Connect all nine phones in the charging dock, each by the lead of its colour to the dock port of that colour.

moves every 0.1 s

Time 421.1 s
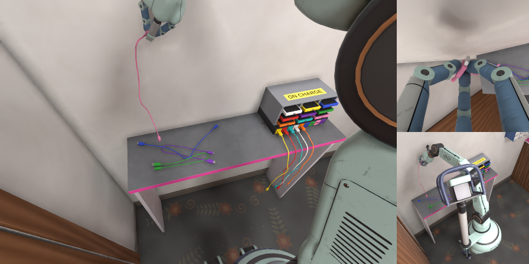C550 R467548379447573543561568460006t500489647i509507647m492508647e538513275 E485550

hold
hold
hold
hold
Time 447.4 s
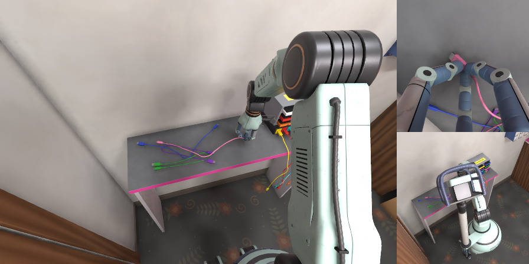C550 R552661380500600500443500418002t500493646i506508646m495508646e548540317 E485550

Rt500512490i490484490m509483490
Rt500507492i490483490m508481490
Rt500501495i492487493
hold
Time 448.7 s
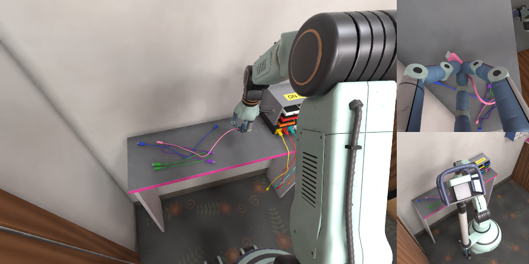C550 R543643377497600500436499423000t500488643i506502645m494502645e545530307 E485550

R473463495501508503500
R471464495501509503500
R469465495500509503500
R467467496500509504500
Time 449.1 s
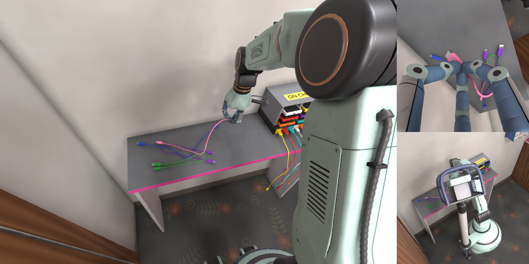C550 R530627375493600503427497432000t500488643i506502645m494502645e542523298 E485550

R466469497501510504500
R465470497502510503500
R464470497502510503500
R463472497501510504500
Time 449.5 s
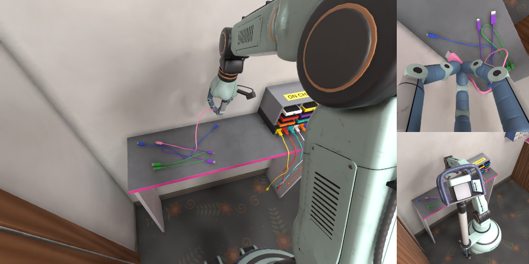C550 R514613373489599507417495444000t500488643i506502645m494502645e539520291 E485550

R463473497501510504500
R463473498502510504500
R463471498502510503500
R463471498502510503500
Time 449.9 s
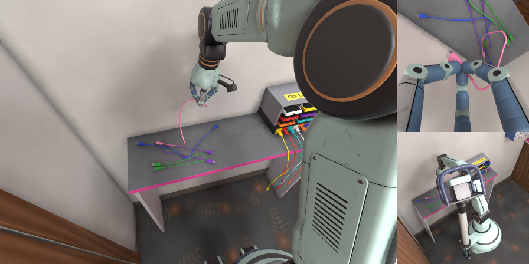C550 R498601372485598511410491457000t500488643i506502645m494502645e536518286 E485550

R464471498502510503500
R465470499503510503500
R466468499503509503500
R466467500502509503500
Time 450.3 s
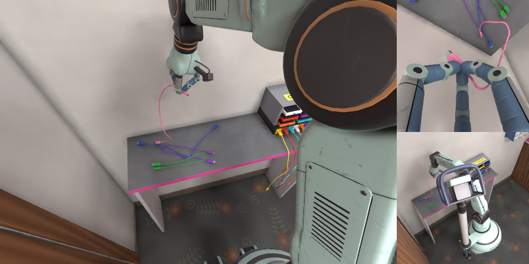C550 R482587371483597517405489471000t500488643i506502645m494502645e532518284 E485550

R468466501502508502500
R470465501502508502500
R473462501502508502500
R476460501502507502500
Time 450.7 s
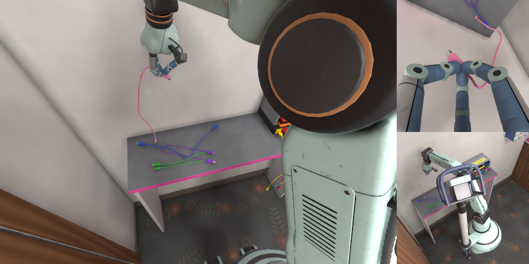C550 R469571371483596522402487483000t500488643i506502645m494502645e527520286 E485550

R482458502502505502500
R488457501502504501500
R494460501
R498467500
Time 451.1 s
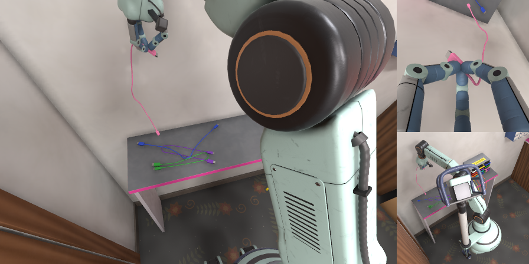C550 R463552372483595526402486489000t500488643i506502645m494502645e521524290 E485550

R500481501
R500494501
hold
hold
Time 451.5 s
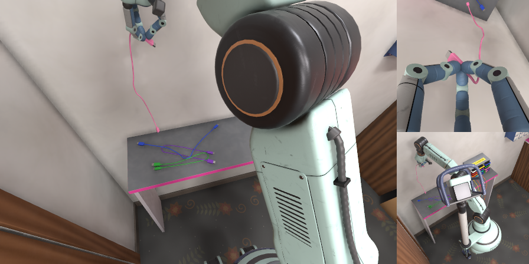C550 R463548372483595526402486488000t500488643i506502645m494502645e519526293 E485550

hold
hold
hold
hold
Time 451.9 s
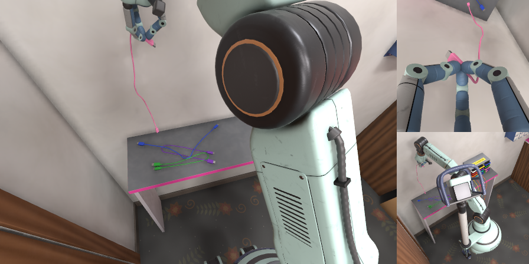C550 R463548372483595526402486488000t500488643i506502645m494502645e519526292 E485550

hold
hold
hold
hold
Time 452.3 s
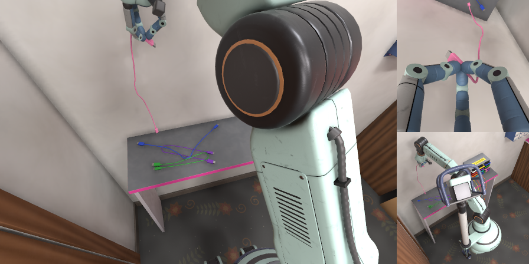C550 R463548372483595526402486488000t500488643i506502645m494502645e519526292 E485550

hold
hold
hold
R510495502500504502500
R522491506500507503500
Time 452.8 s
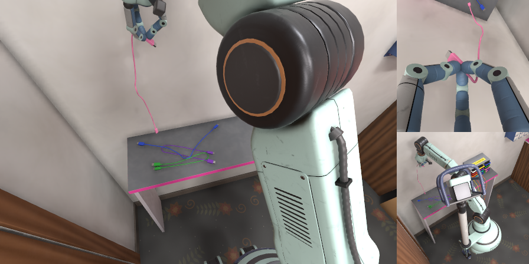C550 R465547372483595526402485491000t500488643i506502645m494502645e521525292 E485550

R536492509499511503500
R546496510498516503500
R554498507496519504500
R559498502496521505500
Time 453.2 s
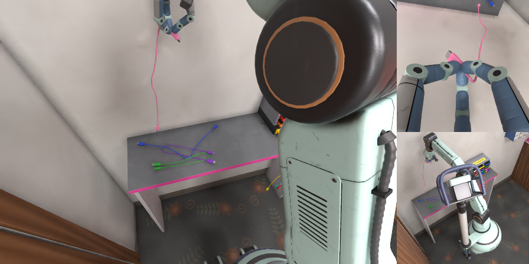C550 R484545376483595526403479513000t500488643i506502645m494502645e530520289 E485550

R561499498496522505500
R562499495496524505500
R560499494496525506500
R560499492497526507500
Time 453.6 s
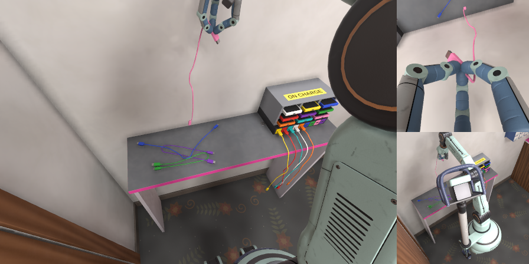C550 R510544374483595527416472547000t500488643i506502645m494502645e541514279 E485550

R559500491498527507500
R559499491498528507500
R557499491499528507500
R556500490500528508500
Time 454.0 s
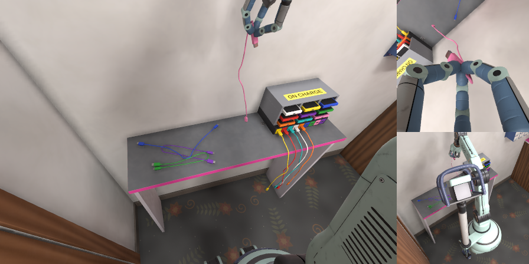C550 R536544371484594531446465577000t500488643i506502645m494502645e546511269 E485550

R554500489500528508500
R552499490501528508500
R551500491501528508500
R551501491501528508500
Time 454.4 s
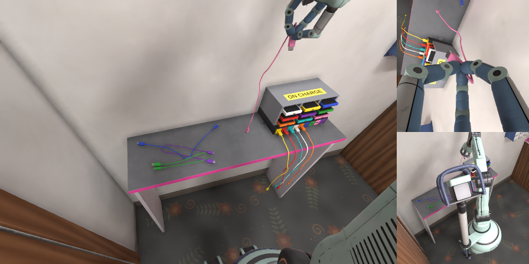C550 R559544367486591539488460591000t500488643i506502645m494502645e547509262 E485550

R551500491502528508500
R551500491503528508500
R550502491503527509500
R550502492503527509500
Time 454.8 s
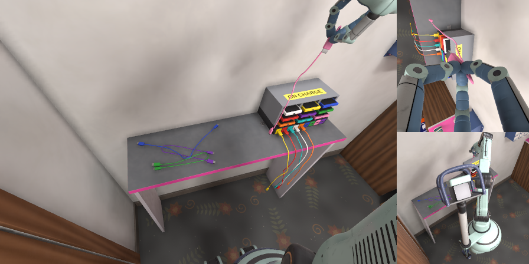C550 R582544363491588547532458585000t500488643i506502645m494502645e547509260 E485550

R552502492504528510500
R551502492505527510500
R552503492505527510500
R553504494505526511500
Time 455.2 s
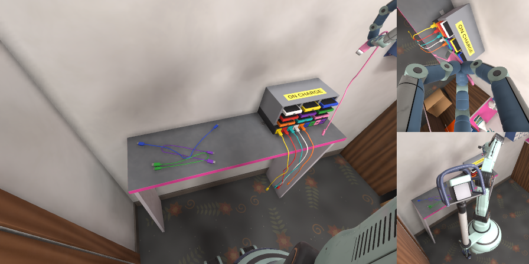C550 R605545360498583555569461561000t500488643i506502645m494502645e550509262 E485550

R554506495506526511500
R556507496506526511500
R557509497507525513500
R557512499508524513500
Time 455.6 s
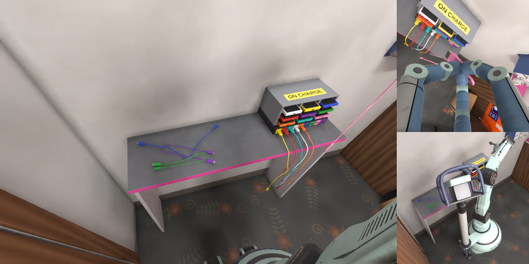C550 R629548358505578562593474526000t500488643i506502645m494502645e559511267 E485550

R557519501507524514500
R552526502506523516500
R544537502505521518500
R534546501504520519500
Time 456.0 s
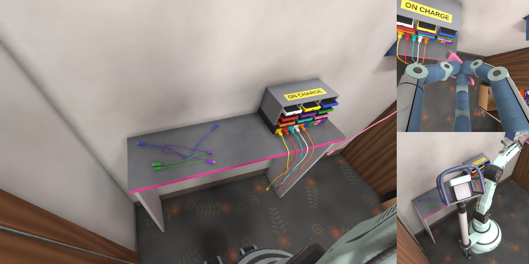C550 R652559359508574567600498491000t500488643i506502645m494502645e573515273 E485550

R521554500503519521500
R510558500502518522500
R504560501500518522500
R500561501499517522500
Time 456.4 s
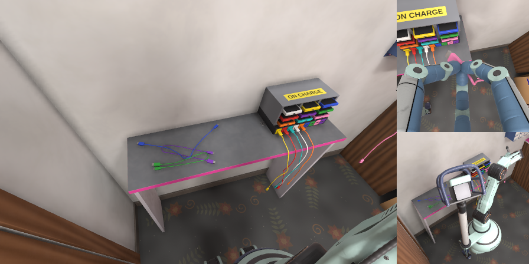C550 R659584360502574567589530465000t500488643i506502645m494502645e583520278 E485550

R499560501499517522500
R499560502498517521500
R499560503498516520500
R499561503497515519500
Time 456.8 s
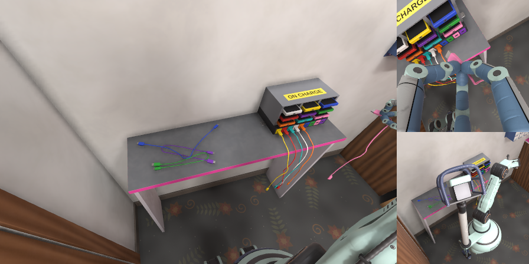C550 R658611361494575566563554444000t500488643i506502645m494502645e593527283 E485550

R498559505497514517500
R497559507497514516500
R496558512497512515500
R496556518497511513500
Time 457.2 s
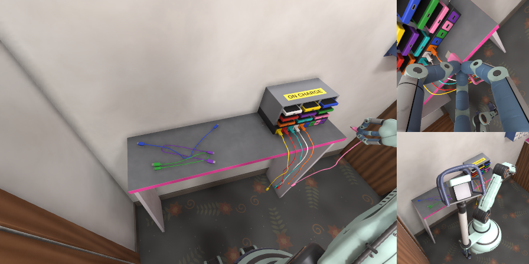C550 R657637364488575564535564432000t500488643i506502645m494502645e603539291 E485550

R493551528498508511500
R491544536499506508500
R489535539500503505500
R489526539501501503500
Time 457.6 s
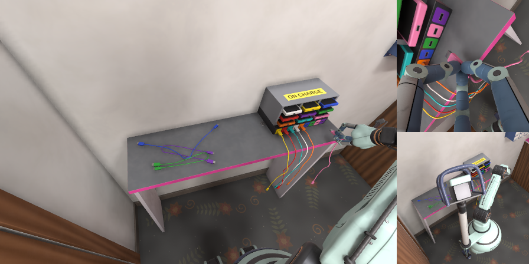C550 R653657379483575564519566427000t500488643i506502645m494502645e608555302 E485550

R491517534
R493509527
R496504515
hold
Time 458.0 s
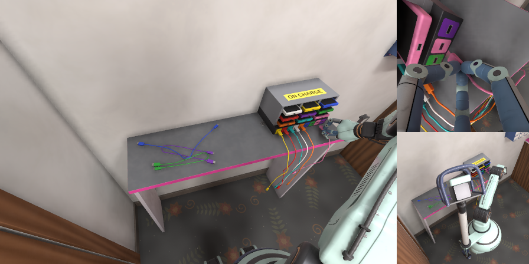C550 R650662390483574564519567428000t500488643i506502645m494502645e608562308 E485550

hold
R501499500501500500500
hold
hold
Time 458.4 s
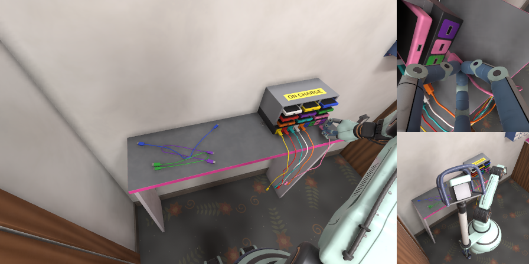C550 R650662390483574565518567428000t500488643i506502645m494502645e608562308 E485550

hold
hold
hold
hold
